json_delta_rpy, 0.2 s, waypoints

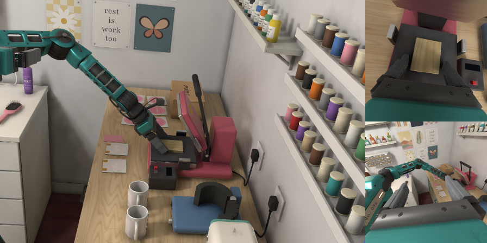R 334 -58 530, 5 98 -20, 100 -4 6, 94. L 658 396 79, 66 8 -74, 12 -99 0, 86. Camera 727 -907 869, -1 88 -47, 99 7 11

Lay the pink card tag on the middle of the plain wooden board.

{"left": {"position": {"x": -7.6, "y": -0.5, "z": 4.0}, "rotation": {"roll": 0.0, "pitch": -0.1, "yaw": 0.0}}}
